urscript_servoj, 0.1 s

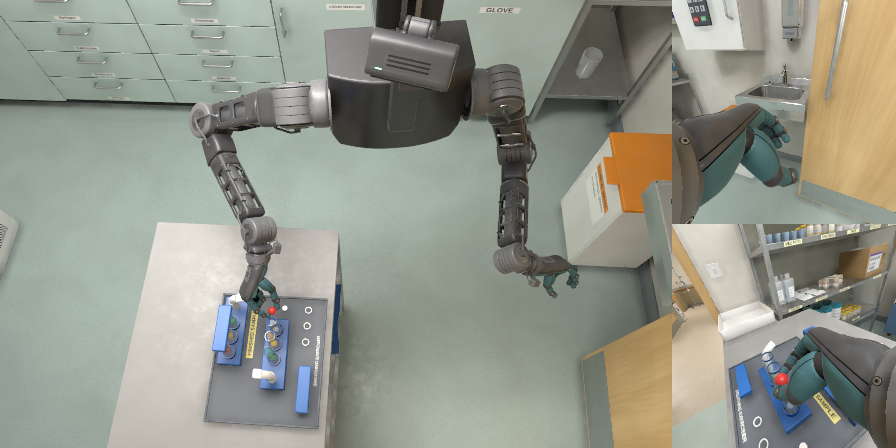R joints -39 49 10 131 5 -44 108, 441 -363 173, 54 44 -72, 63 -78 0, 9, tips 15 29 124, 16 61 125, 7 45 63, -10 42 56. L joints -10 23 -8 110 -37 -100 133, 415 458 94, 45 38 -81, 45 -88 -16, 41, tips 15 -19 124, 24 -75 125, 6 -75 125, -10 -40 66. Torso joints 511. Camera 848 -164 1570, -42 0 -91, 6 100 -3
servoj([-0.6743, 0.8616, 0.1795, 2.2867, 0.0882, -0.7739, 1.8922]) # right
rq_move(232) # right
set_thumb([0.015, 0.029, 0.124]) # right
set_index([0.016, 0.061, 0.125]) # right
set_middle([0.007, 0.045, 0.063]) # right
set_ring([-0.010, 0.042, 0.056]) # right
servoj([-0.1736, 0.3935, -0.1453, 1.9139, -0.6372, -1.7460, 2.3205]) # left
rq_move(145) # left
set_thumb([0.015, -0.019, 0.124]) # left
set_index([0.024, -0.075, 0.125]) # left
set_middle([0.006, -0.075, 0.125]) # left
set_ring([-0.010, -0.040, 0.066]) # left
set_torso([0.511])

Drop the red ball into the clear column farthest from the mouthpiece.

servoj([-0.6201, 0.9068, 0.1476, 2.2174, 0.1317, -0.7290, 1.8814]) # right
rq_move(255) # right
set_thumb([0.016, 0.042, 0.121]) # right
set_index([0.017, 0.050, 0.122]) # right
set_ring([-0.011, 0.043, 0.055]) # right
rq_move(146) # left
set_thumb([0.016, -0.018, 0.124]) # left
set_index([0.024, -0.076, 0.125]) # left
set_ring([-0.010, -0.040, 0.065]) # left
